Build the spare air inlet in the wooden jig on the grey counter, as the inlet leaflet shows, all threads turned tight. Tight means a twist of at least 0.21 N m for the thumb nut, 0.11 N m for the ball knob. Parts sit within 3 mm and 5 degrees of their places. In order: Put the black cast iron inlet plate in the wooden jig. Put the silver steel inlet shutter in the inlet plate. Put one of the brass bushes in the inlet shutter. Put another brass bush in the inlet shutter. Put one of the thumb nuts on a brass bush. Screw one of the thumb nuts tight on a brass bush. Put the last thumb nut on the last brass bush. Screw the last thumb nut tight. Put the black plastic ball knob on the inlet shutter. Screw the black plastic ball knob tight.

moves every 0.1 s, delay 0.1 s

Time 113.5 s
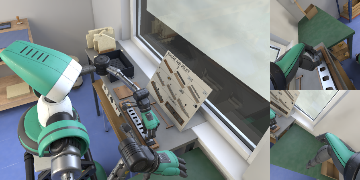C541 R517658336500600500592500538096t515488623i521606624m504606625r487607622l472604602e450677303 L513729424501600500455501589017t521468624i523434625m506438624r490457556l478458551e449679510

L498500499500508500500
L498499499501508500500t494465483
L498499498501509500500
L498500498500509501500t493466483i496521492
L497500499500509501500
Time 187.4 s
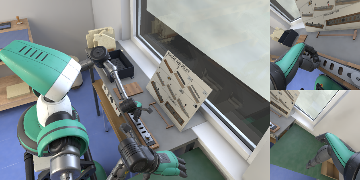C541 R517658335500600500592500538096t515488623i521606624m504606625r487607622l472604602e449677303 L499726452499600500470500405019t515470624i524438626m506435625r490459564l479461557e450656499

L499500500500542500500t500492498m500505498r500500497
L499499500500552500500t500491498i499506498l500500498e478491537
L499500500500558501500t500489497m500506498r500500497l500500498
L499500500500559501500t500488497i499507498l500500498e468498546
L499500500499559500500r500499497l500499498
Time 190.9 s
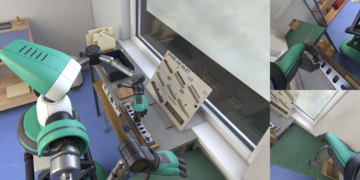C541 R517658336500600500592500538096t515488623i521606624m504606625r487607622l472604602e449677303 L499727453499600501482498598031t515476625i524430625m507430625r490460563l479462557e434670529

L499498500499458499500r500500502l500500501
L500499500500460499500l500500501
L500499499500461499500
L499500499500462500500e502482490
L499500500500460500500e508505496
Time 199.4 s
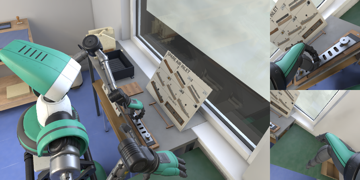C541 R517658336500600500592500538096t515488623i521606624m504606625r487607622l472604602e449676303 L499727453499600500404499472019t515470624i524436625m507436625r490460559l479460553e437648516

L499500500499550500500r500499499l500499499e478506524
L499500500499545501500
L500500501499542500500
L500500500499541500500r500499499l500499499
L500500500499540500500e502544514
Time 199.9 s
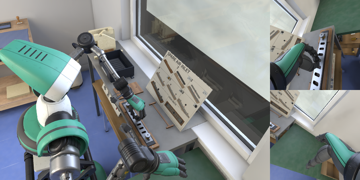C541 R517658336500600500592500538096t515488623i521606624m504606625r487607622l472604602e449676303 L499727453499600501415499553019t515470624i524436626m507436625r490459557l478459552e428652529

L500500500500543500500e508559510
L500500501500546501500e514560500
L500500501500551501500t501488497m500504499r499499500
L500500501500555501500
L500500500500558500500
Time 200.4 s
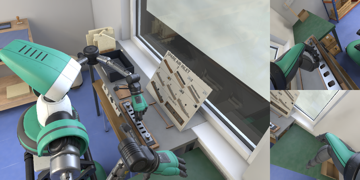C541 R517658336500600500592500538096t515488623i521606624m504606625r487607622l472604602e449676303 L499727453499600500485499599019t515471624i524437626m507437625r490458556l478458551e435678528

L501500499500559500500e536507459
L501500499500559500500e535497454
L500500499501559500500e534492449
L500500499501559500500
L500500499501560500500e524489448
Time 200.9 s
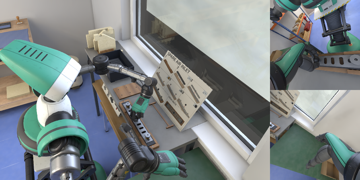C541 R517658336500600500592500538096t515488623i521606624m504606625r487607622l472604602e449676303 L499727453500600499568501573019t515471624i524437626m507437625r490457556l478458551e449679511

L500500499501547500500t501493499i499504499m500502500e516484460
L500500499502525500500t499500500i500499500m500499500
L500500500502501500500t499501500
L500500501502485499500t499501500i500498500m500498500
L500500502501471499500t499501500i500498500m500497500
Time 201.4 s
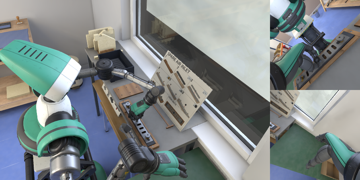C541 R517658335500600500592500538096t515488623i521606624m504606625r487607622l472604602e449676303 L499727452499600499597501524023t515474625i524436626m507436625r490457556l478458551e454675497

L500500502501457499500t500502500i500497500m500496500e485500536
L500500502500447500500t501504500i500495500m500495500r500501502l500502503
L500499501500443500500r500502506l500501503e473497549
L499499501499443499500t500501500r500500505l501502505
L500499501500443499500r500501503e467491544
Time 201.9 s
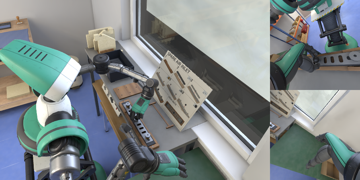C541 R517658336500600500592500538096t515488623i521606624m504606625r487607622l472604602e449677303 L499727453499600501551500586032t515477625i524430626m507430625r490459560l478459554e444675517

L500499501499443499500r500500502l500500503
L499499500499443499500r500500502l500500503e467480531
L498499500499447499500r500500502l500500502
L499498499499452499500r500500502e478459510
L500499499500456499500r500500502l501500501
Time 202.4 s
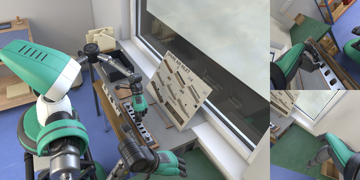C541 R517658336500600500592500538096t515488623i521606624m504606625r487607622l472604602e449676303 L499727453499600500461499592032t515477625i524430626m507430625r490459564l478460558e430664531

L500499500500459499500r500500502
L499500500500462499500r500501501
L499500500500462499500r500501501l500501501e500483492
L499500499500457500500e508505496
L500499500500451500500
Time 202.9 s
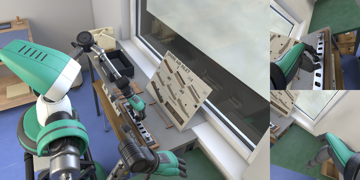C541 R517658335500600500592500538096t515488623i521606624m504606625r487607622l472604602e449676303 L499727453499600500411499546032t515477625i524430626m507430625r490460566l479461560e429651527

L501498500500446499500
L501499499501444499500
L501500498501443499500e532495460
L501499499501443500500
L500500500501443500500e529500454
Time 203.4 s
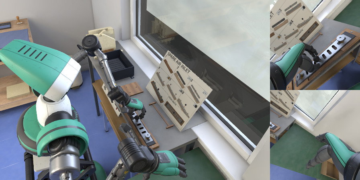C541 R517658336500600500592500538096t515488623i521606624m504606625r487607622l472604602e449676303 L499727453500600499406499466032t515477625i524430626m507430625r490460566l478461560e438650517

L499500500500444501500t500498499i500503499m500501500
L499500499500444501500t500494499i500507499m500505500
L499499499500444501500t500495500i500506500e520514463
L499500499501458501500m500505500
L499500500501479501500t500502500i500504500m500505500
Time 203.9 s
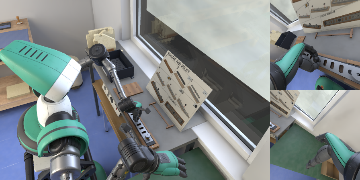C541 R517658336500600500592500538096t515488623i521606624m504606625r487607622l472604602e450677303 L499727452501600500483500402023t515473624i524435625m507434625r490460566l478461560e451654495

Lt500499500i500501500m500501500
Lt501494499i499503499m499503499r500500499l501500499
Lt501488497i499504498m499505497r500500497l501500497
L499500499500504500500t501487496i499506498m499506497
L499500499500514500500t501487497i499507498m500507498r500500497l501500497
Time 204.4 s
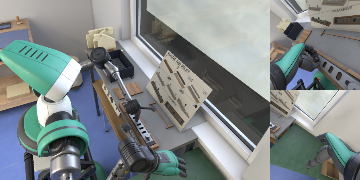C541 R517658336500600500592500538096t515488623i521606624m504606625r487607622l472604602e450677303 L499727453500600500492500400020t515472624i524437625m506436625r490460565l479461559e452655494

L499500500500526500500t501489497r500500497l501499497
L499499500500541501500t500489497i499508498e487487523
L499500500500553501500r500500497l500500498
L499500500500558500500t499489497r500499497l500500498
L499500500500559500500e473496544
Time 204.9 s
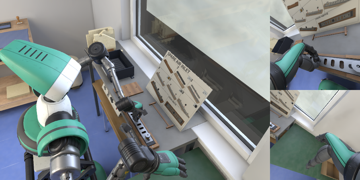C541 R517658336500600500592500538096t515488623i521606624m504606625r487607622l472604602e449676303 L499727452499600500443500418019t516471624i524437625m506436625r490460561l479460555e447651502

L499500500500559500500
L498500500499559500500r500499498l500499498e467504544
L498500500499558500500
L498500500499556500500e473508530
L498500500500550501500t499489497r500499499l500499499e481506520
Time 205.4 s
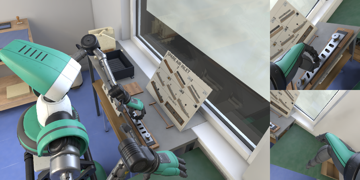C541 R517658336500600500592500538096t515488623i521606624m504606625r487607622l472604602e449676303 L499727452499600501400499504019t515471624i524437625m506436626r490459557l479460552e433652523

L498500501499544500500
L498500501499540500500
L499500501499539500500e500521508
L499500501500539501500
L499500501500541501500
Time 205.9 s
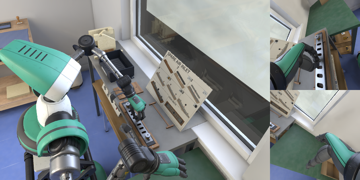C541 R517658336500600500592500538096t515488623i521606624m504606625r487607622l472604602e449676303 L499727452500600501435499576019t514471624i524438625m506436626r490458556l478459551e428660531

L500501500499546501500e517533494
L500501500499553501500
L500500500500557501500
L500500500500559501500e535518464
L500500500500559500500t501488497i499505499r499499499
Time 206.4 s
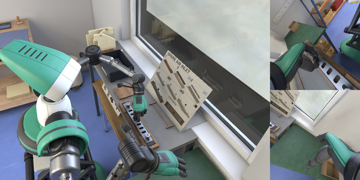C541 R517658336500600500592500538096t515488623i521606624m504606625r487607622l472604602e449676303 L499727453500600500515500599019t514471624i524438625m506436625r490458556l478459551e441674522

L500500500500559500500e534503452
L500500499501559500500
L500500499501555500500t500490498i499504499m500504498
L500500499501536500500t500497499i500501499m500501499
L500500500502513500500t499500500i500499500m500499500e506496486
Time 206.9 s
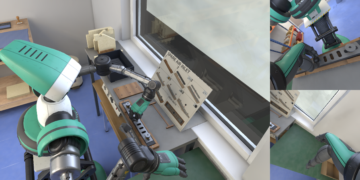C541 R517658336500600500592500538096t515488623i521606624m504606625r487607622l472604602e449676303 L499727453500600499587501550019t515472624i524438625m506437625r490457556l478459551e452676504

L500500500502492500500t499501500i500498500m500498500
L500500500501478500500t499501500i500498500m500498500
L500500501501462499500t499502500i500497500m500497500e485501532
L500500501501450499500t500504499i500494500m500495500r500501502l500501501
L499499501500443499500t501503500e470495549
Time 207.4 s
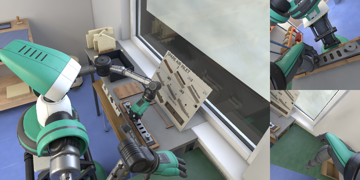C541 R517658335500600500592500538096t515488623i521606624m504606625r487607622l472604602e449676303 L499727453500600501573500569026t514475624i524435625m506434625r490457556l478459551e448675511

L499500501499441499500t501501500r500502506l500501504
L500499501499441499500r500501504e464486542
L500498500499442499500l501501506
L499498500499445499500r500500502e470473524
L499499499499449499500l501501504e476462513
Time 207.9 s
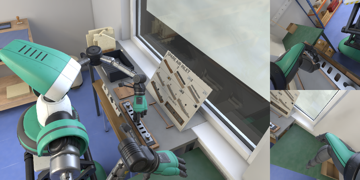C541 R517658336500600500592500538096t515488623i521606624m504606625r487607622l472604602e449676303 L499727453499600501491499600031t515477624i524431625m506430625r490459561l478460555e435670527

L500499500499454499500r500500502
L500499500500459499500r500500502e489453492
L500499500500462499500r500500502
L499499499500462499500r500500502e500472486
L499500499500461500500e505498495
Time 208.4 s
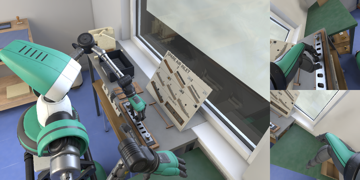C541 R517658336500600500592500538096t515488623i521606624m504606625r487607622l472604602e449677303 L499727453499600500424499565031t515477624i524430625m506430625r490459564l479461559e428650528

L500500500500459500500e511510496
L501500500500454499500t500495500i500505500m500505500
L501499500500448499500
L501498499500457499500t500495500i500505500m500505500e522492472
L500499499501477500500t500496500i499500500m500505500
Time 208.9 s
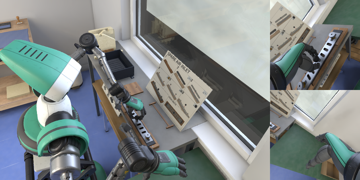C541 R517658336500600500592500538096t515488623i521606624m504606625r487607622l472604602e449677303 L499727453499600499400499496025t515473624i524433626m506433625r490459565l479461559e433650522

L500499500501493500500t500496500m500501500
Lt500496499i500502500m500502499
Lt501492498i500506499m500505498r500500498l500499498
Lt501488496i499508498m499507497r500500497l501500497
Lt501493498i499504499m499505498l501500497
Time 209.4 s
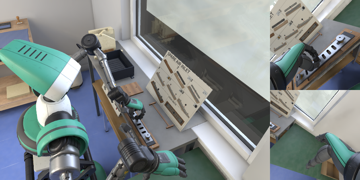C541 R517658336500600500592500538096t515488623i521606624m504606625r487607622l472604602e449676303 L499727452500600500403500476021t515471624i524435626m507434626r490459565l479461559e437648518

Lt501489497i499506498m499508497r500500497l501499497
L499500500500501500500t501482494i499509497m500510496r500500497l501500498
L499500500500503500500t502480493i499510497m500511496l500500498
L499500500500505500500t502480493r500499497l500500498
L499499500500508500500l500500498
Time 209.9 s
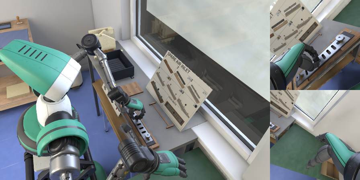C541 R517658336500600500592500538096t515488623i521606624m504606625r487607622l472604602e449676303 L499727452500600500402500479018t515469624i524437625m506436625r490460560l479461554e436648518

L499499500500513500500r500499497l500499498
L500499500500517500500t501481494i498510497m500511496l500499498
L500500501500518500500
L500500501500518500500r500499499l500499499
L499500500500519500500
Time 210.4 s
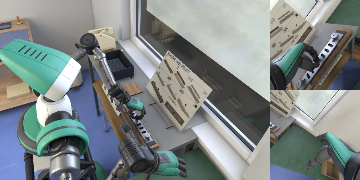C541 R517658336500600500592500538096t515488623i521606624m504606625r487607622l472604602e449676303 L499727452500600500400500500018t516470624i523437625m507436625r490458557l478459552e433650522

L499500500500519500500r500499499e491500508
L499500500500519500500t500477492i499512496m499512495
L500499500500519501500t499475490i498514495m499513494
L500499500500519501500t499472489i498515495m499514494
L500500500500518500500
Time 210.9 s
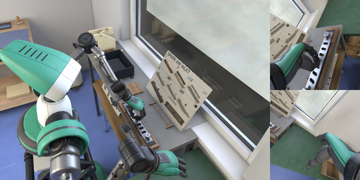C541 R517658336500600500592500538096t515488623i521606624m504606625r487607622l472604602e449677303 L499727453500600501405500532018t518469624i524437625m506436625r490457556l478459551e429651527

L499500500499514500500t498472489
L499500500499510500500
L499500500500507500500
L499500499500507500500
L499500499500507500500t496472489
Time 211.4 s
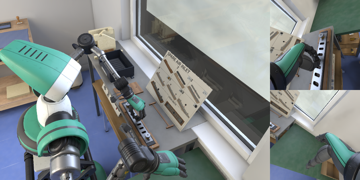C541 R517658336500600500592500538096t515488623i521606624m504606625r487607622l472604602e449676303 L499727453500600500415500552018t519469624i523436625m505437625r490457556l478459551e428654529

L499500500500507500500
L499500500500506500500
L499500499500506500500t495472488e500500500
L500500500500500500500
Lt494472489
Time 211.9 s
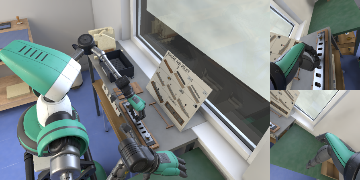C541 R517658336500600500592500538096t515488623i521606624m504606625r487607622l472604602e449676303 L499727453500600500420500560018t519469624i523436625m505437625r490457556l478459551e427654530

hold
Lt493472488
hold
Lt497476491i499514496m500511495
L499499500500495500500t496488496i500506498m500505498
L499499500500488500500t500501500i499500500m500499500
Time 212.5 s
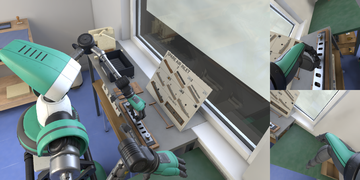C541 R517658336500600500592500538096t515488623i521606624m504606625r487607622l472604602e449676303 L499727453500600500417500556018t519469624i524436626m505437625r490457556l478459551e427653529

L499499499500488500500i499499500
L500498500500493500500t500502500i499498500m500499500
L500492500t501502500i500498500m500499500
L500484500500501500500t500501500
L495474502t499506500i500494500m500494500r500501502l500501501
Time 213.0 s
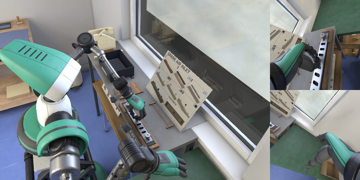C541 R517658336500600500592500538096t515488623i521606624m504606625r487607622l472604602e449676303 L499725453500600500411500546024t518473624i523434626m505434625r490457556l478459551e428652528

L489465504500502499500t498511500i500489500m500488500r500503503l500501504
L484461506t498512500i501489500m501488500r500502506l500501503
L481463507500501500500t498508500m501492500r500501504l501501505
L483472507500501501500r500500503l501501504
L488480505i500499500r500500502l501501504e485492504
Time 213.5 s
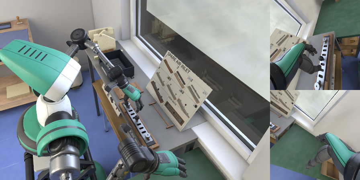C541 R517658336500600500592500538096t515488623i521606624m504606625r487607622l472604602e449676303 L492707455501600500412501548049t516485624i524421626m506421626r490460562l479461557e417647533

L493488503t499501500r500500502l500500502e491495502
L496493502r500500502l500500502
L497496501r500500502
Lr500500502
L499498500
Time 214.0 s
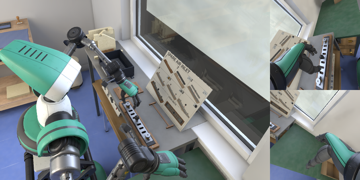C541 R517658336500600500592500538096t515488623i521606624m504606625r487607622l472604602e449676303 L490704456500600500413500549050t515486624i524421626m506421626r490460565l478461560e414646534

L500499500
hold
hold
hold
hold
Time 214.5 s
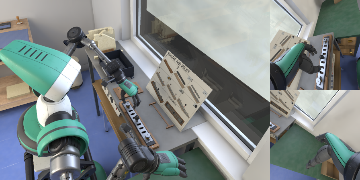C541 R517658336500600500592500538096t515488623i521606624m504606625r487607622l472604602e449676303 L490703456500600500413500549050t515486624i524421626m506421626r490460566l478461560e414646534

hold
hold
hold
hold
hold
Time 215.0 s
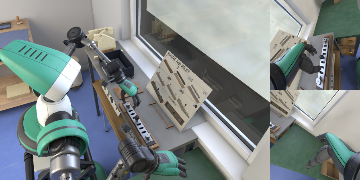C541 R517658336500600500592500538096t515488623i521606624m504606625r487607622l472604602e449676303 L490703456500600500413500549050t515486624i524421626m506421626r490460566l478461560e414646534

done
